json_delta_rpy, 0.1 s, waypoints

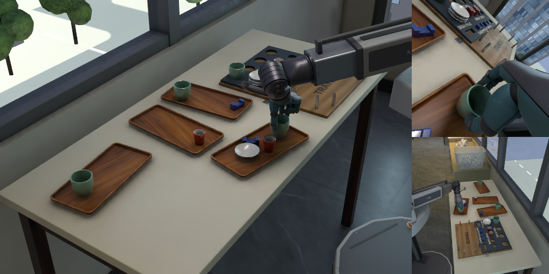R 313 444 883, 0 0 -100, 49 -87 0, 51, tips 15 13 122, 24 79 123, 6 80 123, -8 28 67, -17 30 58. Base. Camera -766 1338 1755, 72 -42 -56, -52 -86 -2

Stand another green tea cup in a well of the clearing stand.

{"arm": {"position": {"x": 9.0, "y": -6.2, "z": 21.9}, "rotation": {"roll": -0.1, "pitch": -0.5, "yaw": 0.1}, "grip": 0.39, "thumb": {"thumb_x": 0.2, "thumb_y": 12.9, "thumb_z": -2.2}, "index": {"index_x": -0.3, "index_y": -5.9, "index_z": 0.5}, "middle": {"middle_x": -0.1, "middle_y": -8.4, "middle_z": -1.4}, "ring": {"ring_x": -0.1, "ring_y": 0.1, "ring_z": -2.0}, "little": {"little_x": 0.3, "little_y": 1.2, "little_z": -0.1}}, "base": {"forward": -0.1, "left": 0.1, "turn_left": 0.0}}
